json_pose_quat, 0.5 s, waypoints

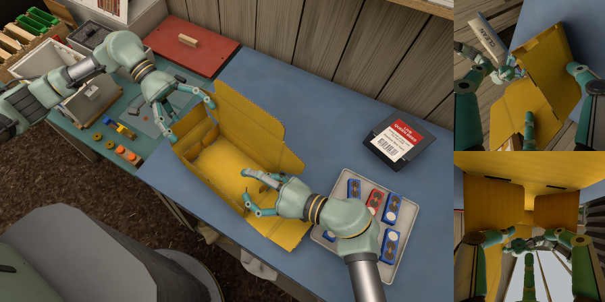R 484 -118 884, -2 92 -39, -90 15 41, 59, tips 0 -35 145, 25 23 145, -38 21 146. L 511 91 936, -12 -85 -51, 7 51 -86, 129, tips 0 74 146, 63 -36 147, -62 -36 147. Base. Camera 265 -237 1524, 35 31 -88, 58 -81 -5
{"right": {"position": [0.484, -0.118, 0.884], "rotation": [0.283, -0.448, 0.704, 0.473], "gripper": 0.059, "thumb": [0.000, -0.035, 0.145], "index": [0.025, 0.023, 0.145], "middle": [-0.038, 0.021, 0.146]}, "left": {"position": [0.511, 0.091, 0.936], "rotation": [0.035, -0.061, -0.867, 0.493], "gripper": 0.129, "thumb": [0.000, 0.074, 0.146], "index": [0.063, -0.036, 0.147], "middle": [-0.062, -0.036, 0.147]}, "base": [0.000, 0.000, 0.000]}

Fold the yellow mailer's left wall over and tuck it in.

{"right": {"position": [0.484, -0.119, 0.870], "rotation": [0.276, -0.442, 0.707, 0.478], "gripper": 0.072, "thumb": [0.000, -0.044, 0.146], "index": [0.038, 0.022, 0.146], "middle": [-0.037, 0.021, 0.146]}, "left": {"position": [0.512, 0.089, 0.937], "rotation": [0.036, -0.056, -0.855, 0.514], "gripper": 0.127, "thumb": [0.000, 0.070, 0.147], "index": [0.062, -0.036, 0.147], "middle": [-0.061, -0.035, 0.146]}, "base": [0.000, 0.000, -0.001]}
